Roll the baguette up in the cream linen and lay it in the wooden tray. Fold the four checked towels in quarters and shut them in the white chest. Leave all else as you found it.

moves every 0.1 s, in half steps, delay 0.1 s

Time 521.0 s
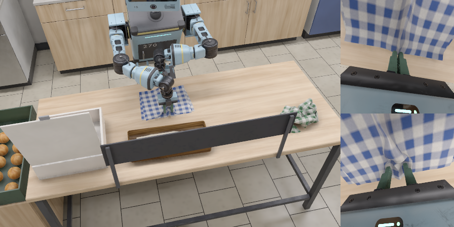C545 R484842598500600500598500519031e417780637 L471833648501600493402500480004e548775663

hold
hold
hold
R500496500
R500486500
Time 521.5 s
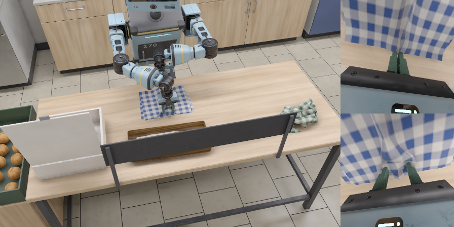C545 R484842598500600500598500519046e417780637 L471833648501600493402500480004e548775663

R500474500
R500468498
R500466496
R503476486
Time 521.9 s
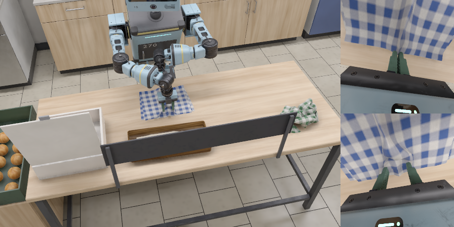C545 R485838598500600500598500519046e417777637 L471833648501600493402500481004e548775663

R505486478
R505492474
R505494478
R503498486
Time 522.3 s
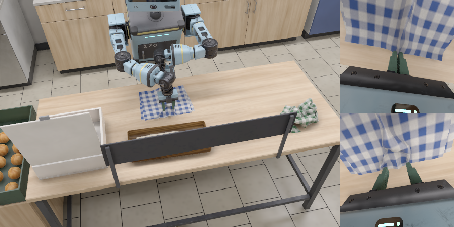C545 R485833593500600500598500519046e421776637 L471833648501600493402500480004e548775663

hold
hold
hold
R498506502
R498516502
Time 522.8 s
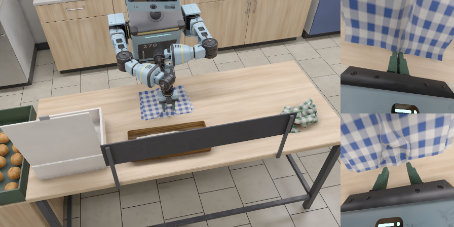C545 R486833592500600500598500519046e423776638 L471833648501600493402500481004e548775663

R498526504
R498530506500500500497e494510498
R498532506e496508498
R498526504
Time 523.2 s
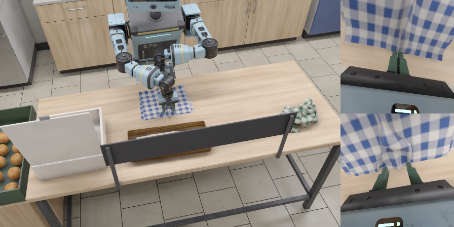C545 R485838593500600500598500519043e422778638 L471833648501600493402500481004e548775663

R498520502
R500516500
R500512500
R500508500
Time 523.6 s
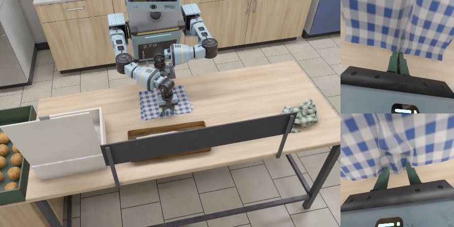C545 R485842593500600500598500519043e421780638 L471833648501600493402500481004e548775663

hold
hold
hold
R500502500
R500504500
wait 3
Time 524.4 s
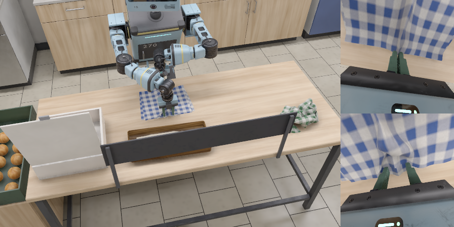C545 R485843593500600500598500519043e421780638 L471833648501600493402500480004e548775663

R500504500
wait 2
R500506498500500500492
R500506498500500500490
R500504498500500500490
R500504498500500500490
R502504496500500500492
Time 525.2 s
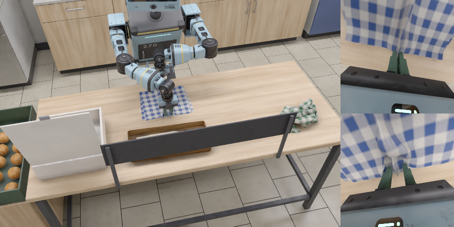C545 R485843593500600500598500519028e422780638 L471833648501600493402500480004e548775663

R502504496500500500490
hold
R500504498500502498493
R500504496500502498493
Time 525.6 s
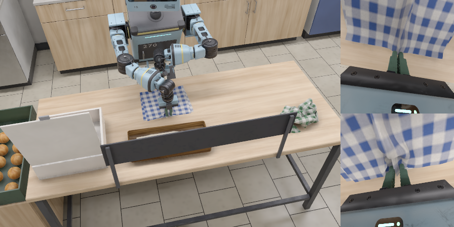C545 R485844592500600500598500520014e423781638 L471833648501600493402500480004e548775663

R498504496500500500500
hold
hold
hold
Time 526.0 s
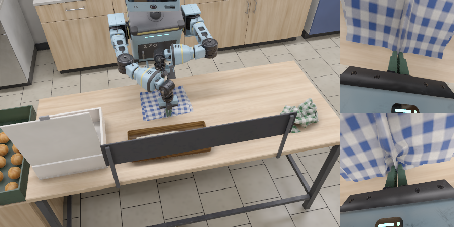C545 R485844592500600500598500519005e423781638 L471833648501600493402500480004e548775663

hold
R500498498
R500490498
R500476498
R500466498
R500464500
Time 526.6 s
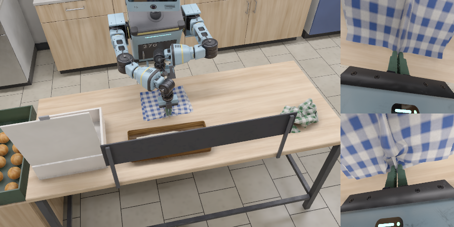C545 R485840592500600500598500519005e423779638 L471833648501600493402500481004e548775663

R498466500
R498472498
R500482498
R500490500
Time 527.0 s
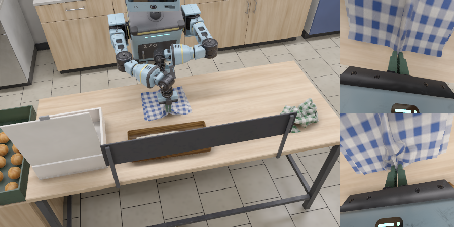C545 R485834591500600500598500519005e422776638 L471833648501600493402500481004e548775663

R500496500
hold
hold
R500492500 L502492500
R500484500 L502484500
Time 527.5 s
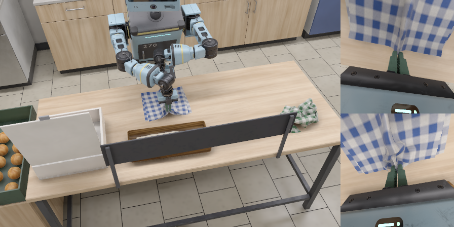C545 R485833591500600500598500519005e422775638 L471833648501600493402500480004e548775663

R498472500 L502472500
R496464502 L502464502
R496456502 L502456502
R496452500e498466502 L504450502
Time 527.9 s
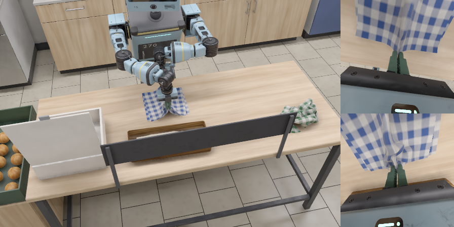C545 R485827591500600500598500519005e422773638 L472827648501600493402500481004e549772664

R496450500e500466502 L504450504
R494452502 L504452504
R494454502502502500500 L504454502500504500500
R494454500500506500500 L502456502500506500500e502470504
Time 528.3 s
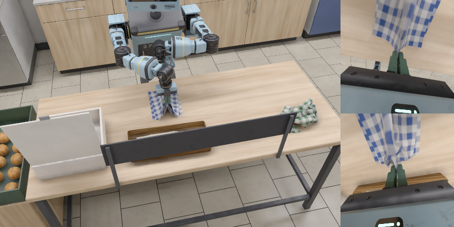C545 R484817592500600500598500519005e421766638 L473817649501600493402500481004e549767664

R496456502500506500500 L504458504500506500500
R494456504500506500500 L504454504500506500500
R492456502500508500500 L504454504500508500500
R490456501500508500500 L506456504500508498500
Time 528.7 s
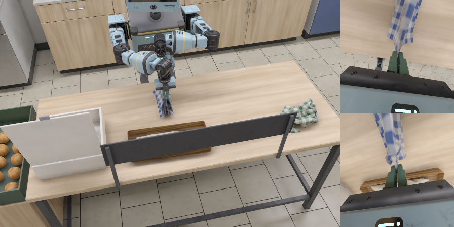C545 R482807592500600500599500515005e421762638 L473807649500600493401499485004e550761665

R490458501500506500500 L508460504500506498500
R488460503500508500500 L508462502500508500500
R484464501500518498500 L510464501500516498500
R480466499500526494500e472478498 L514466499502526494500e505464512
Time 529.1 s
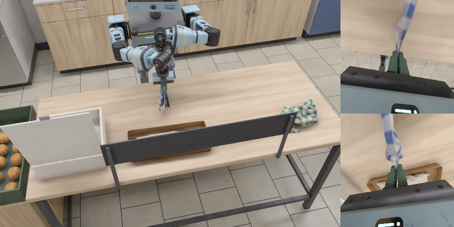C545 R480799592500600500599500510005e419757639 L475799650501600493400500490004e551757666

R474468499500528494500 L518468495500530494500e507458514
R468470498498528494500 L521468491500528494500e511466515
R464472498498530494500 L525472487500528494500e511470515
R460470498500530494500 L527470483500530492500e513468517
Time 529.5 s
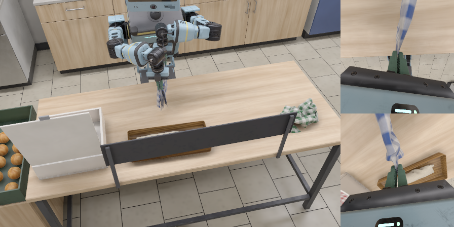C545 R475791592504600498599496489005e412753639 L479791649503600493401504511004e552749669

R460472498500530494500 L529472482500530492500e511474515
R458474496498530494500 L529474480500530494500e513474517
R460476496498530494500 L527476477500530494500e511472517
R462478498500528494500 L525476477500530494500e507480512
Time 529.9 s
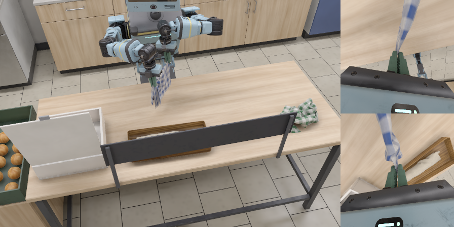C545 R467785591508600496595492469005e402751639 L484785646506599492405509531004e555743672

R466478500500528494500 L523478475500530494500
R470482500498530494500 L521482475498528494500
R472482502496530494500 L519482473496528494500
R474484507496530496500 L516484471496530494500
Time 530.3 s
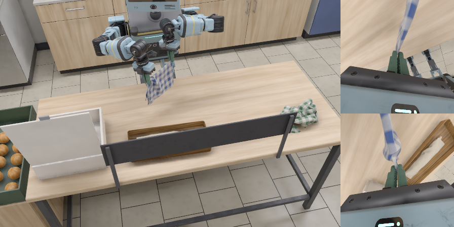C545 R458780591511599492583486446005e393750640 L490780639509599489417513553004e556741674

R473484511496530498500 L516484465496530494500
R475484513496528498500 L516486461494528494500
R475484517494528496500 L518486457494528496500
R475486519494530496500 L517484453494530496500
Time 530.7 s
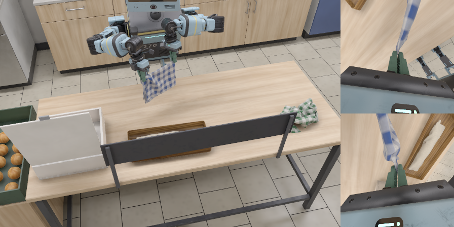C545 R453776593512598486569482430005e385748641 L494776632510598484431519570004e556741674

R475488521496530496500 L517484453494530494500e496496500
R475488521496528496500 L514486455494530494500e494494500
R477488521496528496500 L514488459494528496500
R481490519496530498500e475486515 L512490461494528496500
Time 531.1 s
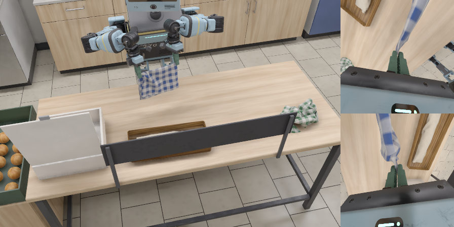C545 R447773597511597479551476417005e377747644 L497773622510597478449524583004e556741674

R485492515496530498500 L510492464494530496500
R485492513494528496500 L510494470494530494500
R489496509494528496500 L507494480496528494500
R492496506496528498495 L503496486496526496500
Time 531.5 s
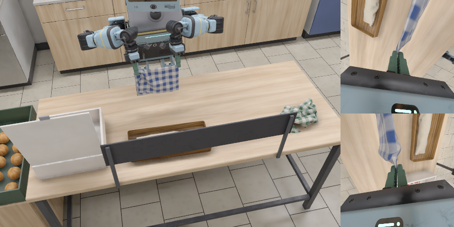C545 R443771600508596473531472409004e372745647 L499771614508596473469529591004e555742673

R496498502498518500500 L502498494496516498500
L502500498
R498500500500500500500
hold
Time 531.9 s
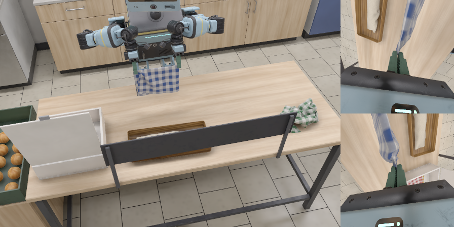C545 R443771601506595470518469407003e372744647 L500771612506595469482531593004e556742673

hold
hold
hold
hold
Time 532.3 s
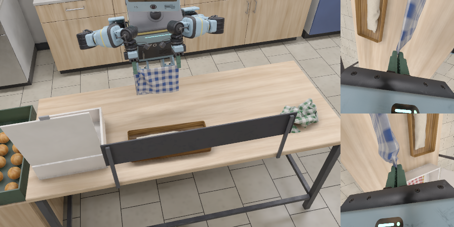C545 R442771601506595470519469407003e371745647 L500771612506595469481531593004e556742673

hold
hold
hold
hold
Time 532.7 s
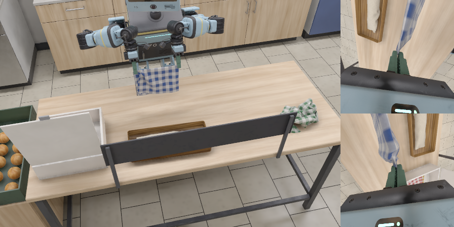C545 R442771601506595470518469407003e371745647 L500771612506595469481531593004e556742673

hold
hold
hold
hold
